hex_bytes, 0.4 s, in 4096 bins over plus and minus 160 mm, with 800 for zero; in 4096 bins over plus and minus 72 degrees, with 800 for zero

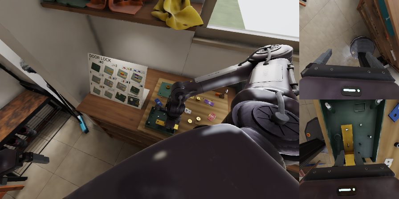R 119 643 257, 0 100 0, 34 0 94, 29. L -409 433 13, 0 100 0, 86 0 50, 110. Base. Head -30 56. Camera 697, 0 83 56, 100 0 0

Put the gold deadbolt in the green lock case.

8057FB887800800800986800800800800800800000800800800800800
